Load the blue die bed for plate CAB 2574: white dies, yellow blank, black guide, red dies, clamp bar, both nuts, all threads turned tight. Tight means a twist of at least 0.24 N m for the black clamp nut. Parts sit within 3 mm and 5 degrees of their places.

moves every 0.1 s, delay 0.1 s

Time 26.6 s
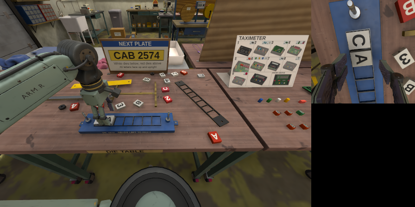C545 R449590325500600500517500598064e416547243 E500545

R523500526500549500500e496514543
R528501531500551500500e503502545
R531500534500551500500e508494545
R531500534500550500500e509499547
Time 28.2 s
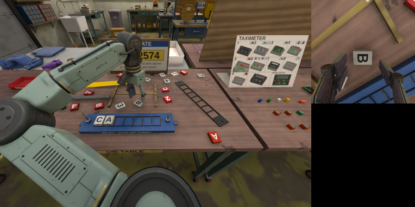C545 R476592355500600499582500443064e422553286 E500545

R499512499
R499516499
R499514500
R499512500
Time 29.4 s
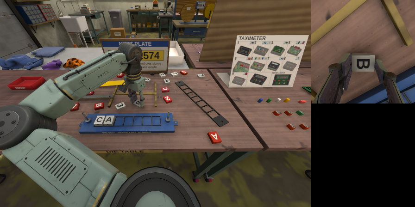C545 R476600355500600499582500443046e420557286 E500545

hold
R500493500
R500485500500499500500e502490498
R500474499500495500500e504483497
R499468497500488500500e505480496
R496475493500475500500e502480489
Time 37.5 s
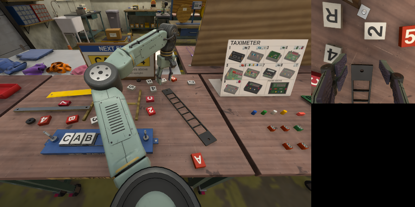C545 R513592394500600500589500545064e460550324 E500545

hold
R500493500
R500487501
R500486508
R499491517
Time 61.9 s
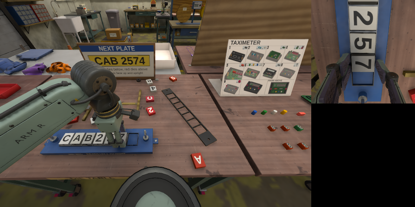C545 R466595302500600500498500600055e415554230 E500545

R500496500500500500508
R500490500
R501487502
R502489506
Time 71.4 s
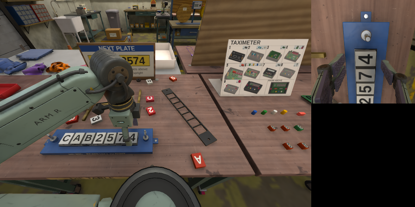C545 R476590304500600499501499400071e414553244 E500545

R470500549501499500500e501496520
R467500555e499502529
R465500558501498500500e500503533
R464500559501498499500e502503536
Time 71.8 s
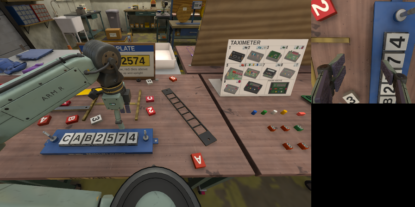C545 R465589322501600499502499400071e414549250 E500545

R464500560501498499500e503503536
R464500560501498500500e505503538
R465501558502498500500e507503539
R465500559502498500500e510503541
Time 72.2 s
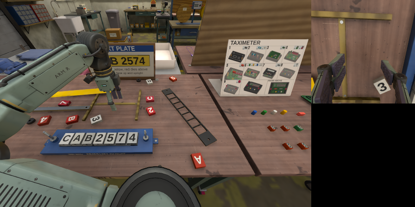C545 R450589346503600499505499400071e416551266 E500545

R465500559502498500500e513503544
R466500558e517503546
R466500557501498501500e521503548
R469501552e524503546
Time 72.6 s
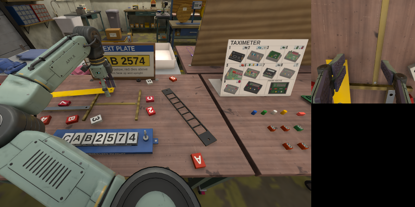C545 R436589370504600500508499400071e421552283 E500545

R475504543e523504538
R482507531502500501500e517505528
R489510518e508507515
R495510508e502504506
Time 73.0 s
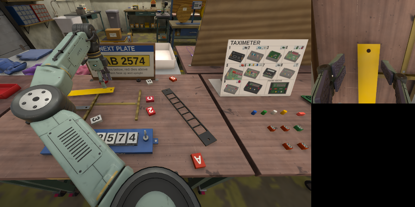C545 R425591387504600500509499400071e430554300 E500545

R499506503
hold
hold
hold
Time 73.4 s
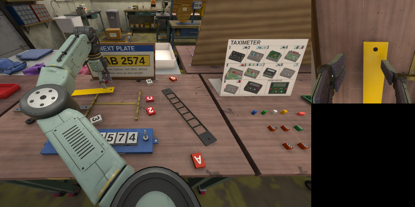C545 R424593389503600501509500400071e431554301 E500545

B499502500
B497508500
B494516500
B491524500
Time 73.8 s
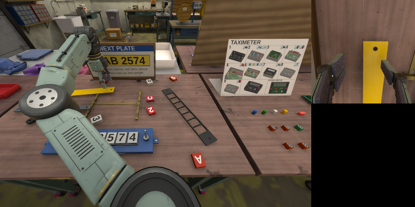C545 R424593389503600501509501400071e430554301 E500545

B488530500
B486535500
B485539500
B485541500
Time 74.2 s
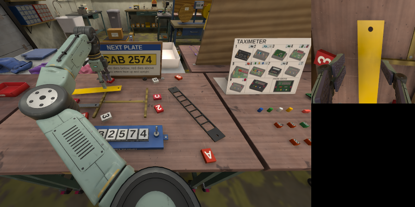C545 R424593389503600501509501400071e430554301 E500545

B485541500
B485538500
B487533500
B489528500
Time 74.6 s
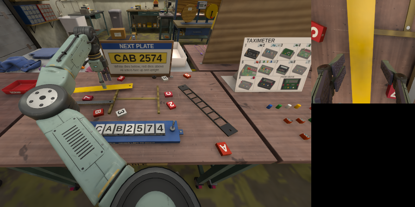C545 R424593389503600501509501400071e431554301 E500545

B492520501
B495513501
hold
hold
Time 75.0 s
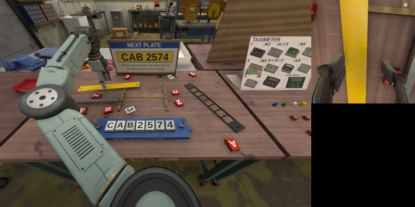C545 R424593389503600501509501400071e431555301 E500545

hold
hold
hold
hold
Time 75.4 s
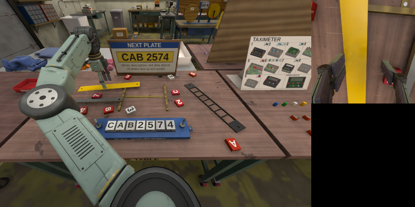C545 R424593389503600501509501400071e431554301 E500545

hold
R500494500
R500490501
R501491505
R502499510
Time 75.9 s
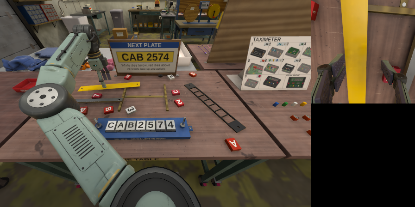C545 R424591389503600501509501400071e431554302 E500545

R502506512
R502510512499500499500
R501507507
hold
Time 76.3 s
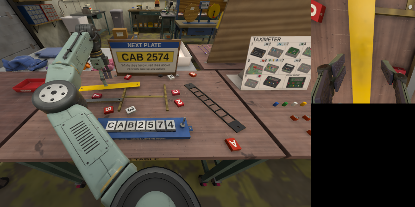C545 R425592393504600500509500400071e435555307 E500545

R500500500
hold
hold
hold
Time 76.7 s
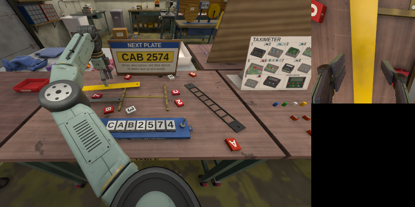C545 R425593394504600500509500400071e436555308 E500545

hold
R501500501
hold
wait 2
R499505499
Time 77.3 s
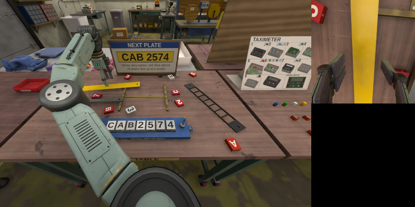C545 R425593394504600500509500400071e436555308 E500545

R499511498
R498515498
R499515499
R499512499
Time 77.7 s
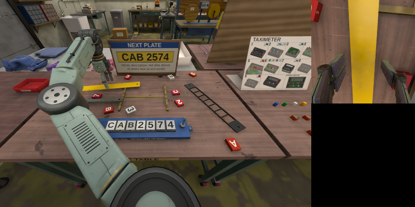C545 R425597394504600500509500400071e434557307 E500545

R500509500500500500472
R500505500
R501503500
R500501500
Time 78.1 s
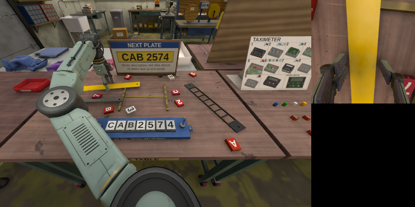C545 R425601394504600500509500400061e433559306 E500545

hold
hold
hold
hold
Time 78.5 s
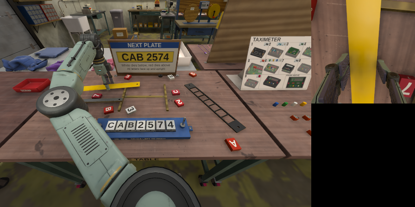C545 R425601394504600500509500400054e433559306 E500545

hold
R500496500e502493499
R501489499e503491499
R502473498e506486501
R504459495e508481500
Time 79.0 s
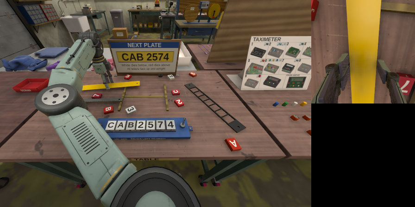C545 R425598394504600500509500400053e433557306 E500545

R510452486e503475491
R518456475500501501500
R528468462
R535483454
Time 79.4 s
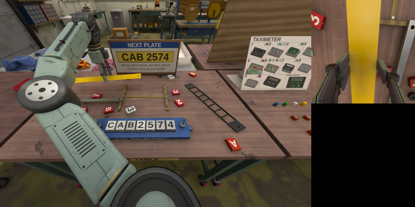C545 R430580387503600501508501400053e434549302 E500545

R538495448499501500500e475494455
R539499447e479495456
R541500445499502500500e483495459
R540500446e487496464
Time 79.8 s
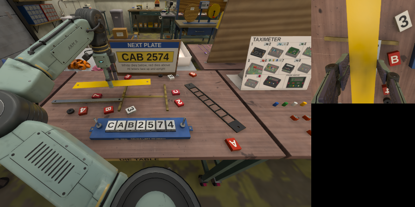C545 R446578366501600501507501400053e424545284 E500545

R540500446499502500500e490495466
R541500446499502500500e493495469
R540500446498502500500e495495472
R541501445498502500500e497494474
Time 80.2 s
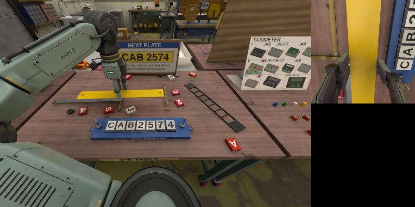C545 R462578345500600501504501400053e420543270 E500545

R540500446e496499479
R539500449499501500500e497501486
R532500457e498501489
R525501466499501499500e498504496
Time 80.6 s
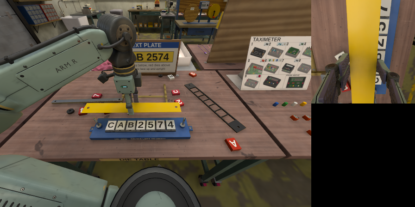C545 R478578324499600501502501400053e418542261 E500545

R516503479e497507501
R509506489
hold
hold
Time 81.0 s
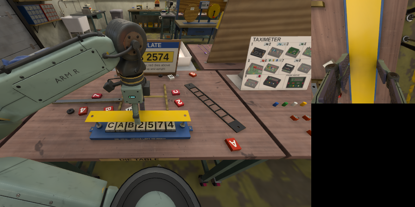C545 R483579316500600500502500400053e418543260 E500545

hold
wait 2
R501502500
R501503501
R501504501
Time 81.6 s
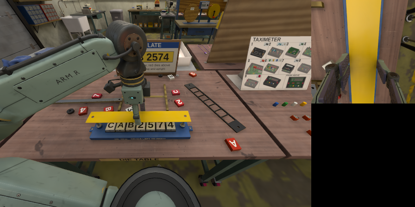C545 R484580316500600500502500400053e417544260 E500545

R500504500
R500505500
R500505500
R500504500
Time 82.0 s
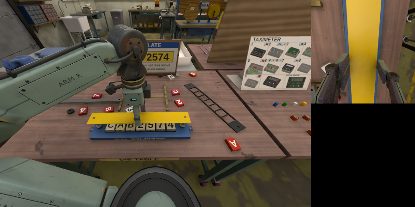C545 R484582316500600500502500400053e417545260 E500545

R500503500
hold
hold
hold
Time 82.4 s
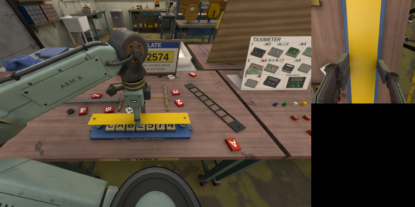C545 R484583316500600500502500400053e417545260 E500545

R500505500
R500511500500501500500
R499515500e498505498
R499516500
R500515500
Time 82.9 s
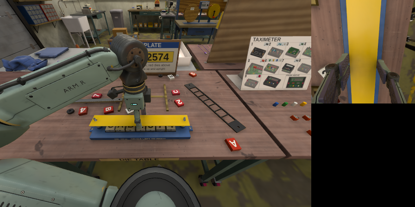C545 R484587316500600500501500400054e416547260 E500545

R501514500
R500510500
R500506500
R500504500
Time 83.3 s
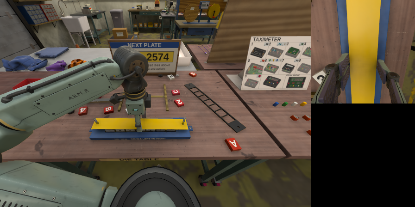C545 R484592316500600500501500400054e415550260 E500545

R500503500
R500502500500500501500
hold
hold
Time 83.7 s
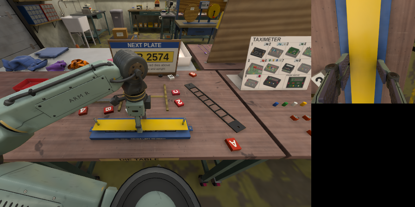C545 R484594316500600500501500400054e415551260 E500545

R499500500500500501510
hold
hold
hold
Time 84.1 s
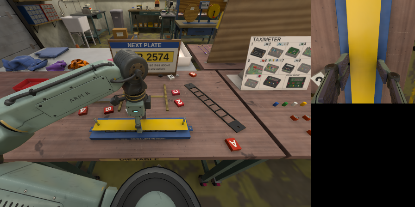C545 R483594316500600500501500400058e415550260 E500545

R501499500500500500513
R501494500
R501489500
R503487501500501500500
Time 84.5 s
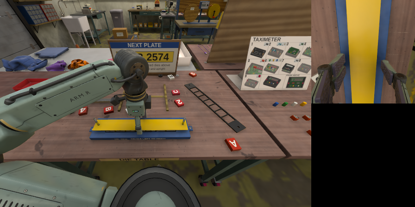C545 R484593316500600500501500400074e415550261 E500545

R508489503500502500500e505490507
R519494509500505500500e509487520
R531498515500508500500e513486535
R545501522500513500500e521485551
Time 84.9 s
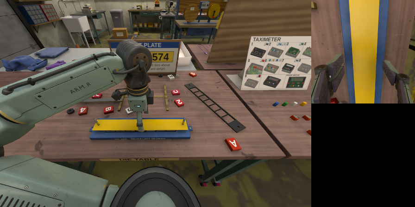C545 R487589318500600500498500400076e417546264 E500545

R554501526500518500500e529484560
R559500528500522500500e534499572
R560499528501524500500e539509574
R562500529501526499500e544509568
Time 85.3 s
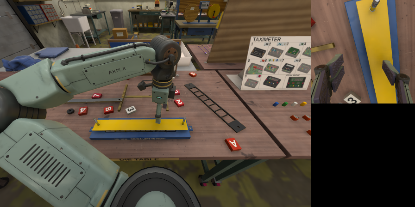C545 R507589328499600500475499403076e428541288 E500545

R562500529501526499500e549502557
R561500528500526499500e552501549
R561501529501526500500e555503544
R561500529501526500500e557505539
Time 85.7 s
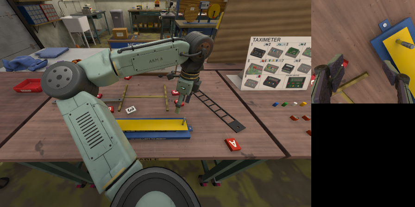C545 R532589339499600500442499418076e448543313 E500545

R560500528501525499500e557506533
R560500529501523499500e558505527
R556501528501520499500e556506521
R547504523501515499500e548507516
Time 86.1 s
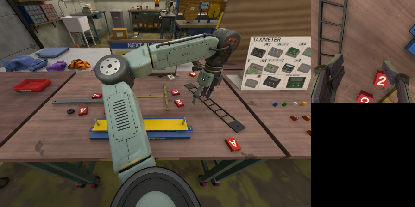C545 R557589351499600500418499443076e472545327 E500545

R537508518501511499500e537508511
R523511512501506499500
R512511506501503499500
R503508503
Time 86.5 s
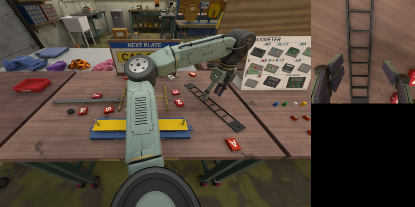C545 R573591358499600500409499458076e488548332 E500545

hold
hold
hold
R500506501
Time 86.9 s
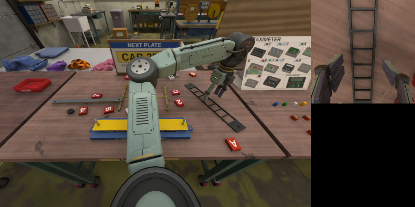C545 R574593359500600501409500458076e489549333 E500545

R500512501
R500516501
R500515501
R500512500
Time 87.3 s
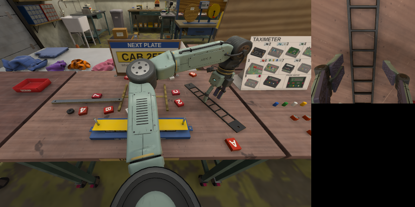C545 R574597359500600501409500458076e488551334 E500545

R500509500500500500472
R500505500e499500500
R500503500e499497499
Re499497499
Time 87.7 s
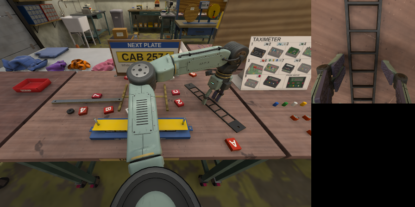C545 R574601359500600501409500458068e488553334 E500545

hold
hold
R500495500
R499488500
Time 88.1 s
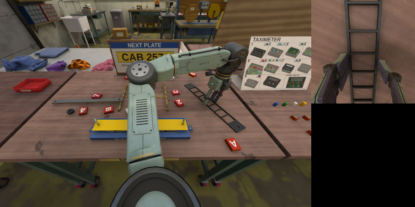C545 R574602359500600501409500458058e487553334 E500545

R498473499500499500500
R494459497500498500500
R483450492500496500500e490475489
R470453486500492500500e477473485
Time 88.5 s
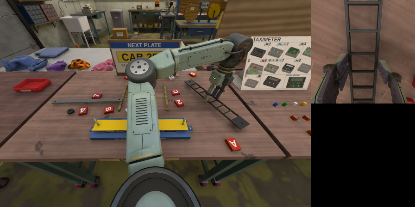C545 R573592358500600501410501457058e488549333 E500545

R456465480500487500500e461478481
R446480475499483501500e449486478
R440492472499479501500e442491474
R440498471499476501500e442494470
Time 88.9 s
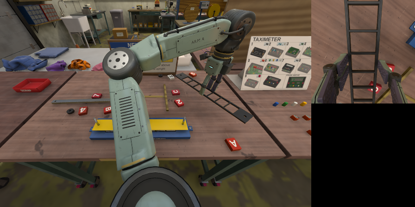C545 R556577351500600502418501443058e473540325 E500545

R438501470499474500500e441496464
R438501471499474500500e443499460
R438501472499474501500e447500456
R438501471498474501500e449502451
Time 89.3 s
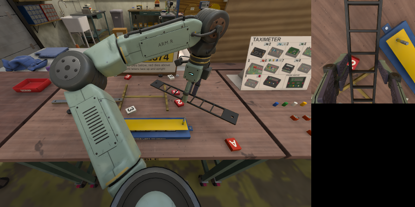C545 R532576339500600502442502418058e449538311 E500545

R438501470498474500500e452505446
R439500471499475500500e456509443
R439500472499476501500e460512440
R441500472499479501500e466515441
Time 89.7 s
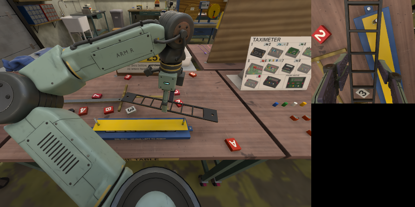C545 R507577327500600501475501403058e429540289 E500545

R450501476499484501500e474515449
R462501482499489500500e482513460
R476504489499494500500
R487506495500497500500
